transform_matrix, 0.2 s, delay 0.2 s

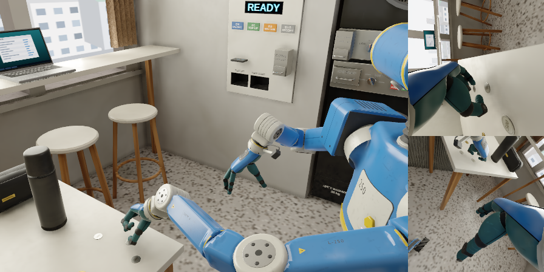R 385 -267 77, -21 0 -98, 98 0 -21, 96, tips 15 -12 123, 21 106 124, 4 106 125. L 749 -82 23, 56 31 -77, -48 88 0, 18, tips 17 -24 106, 17 -70 107, 6 -43 74. Base. Camera 494 631 679, 3 -91 -42, -100 -3 0
right matrix: -0.001 0.977 -0.212 0.385 1.000 0.001 0.002 -0.267 0.003 -0.212 -0.977 0.077; gripper: 0.096; thumb: 0.015 -0.012 0.123; index: 0.021 0.106 0.124; middle: 0.004 0.106 0.125
left matrix: -0.673 -0.484 0.560 0.749 -0.370 0.875 0.312 -0.082 -0.641 0.003 -0.768 0.023; gripper: 0.018; thumb: 0.017 -0.024 0.106; index: 0.017 -0.070 0.107; middle: 0.006 -0.043 0.074
base: 0.000 0.000 0.000

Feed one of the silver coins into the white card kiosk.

right matrix: -0.001 0.977 -0.212 0.385 1.000 0.001 0.002 -0.267 0.002 -0.212 -0.977 0.077
left matrix: -0.668 -0.488 0.561 0.749 -0.373 0.873 0.315 -0.082 -0.644 0.001 -0.765 0.002; thumb: 0.017 -0.023 0.106; index: 0.017 -0.070 0.108
